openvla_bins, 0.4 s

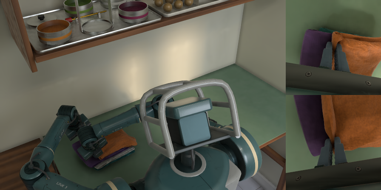R -194 250 1340, 4 48 88, 74 -60 29, 7. L -266 191 1421, 15 57 81, 75 -60 29, 7. Base. Camera 1075, -4 -80 -59

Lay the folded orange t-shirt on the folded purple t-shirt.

128 129 128 128 128 128 15 127 130 129 128 128 128 15 128 128 128
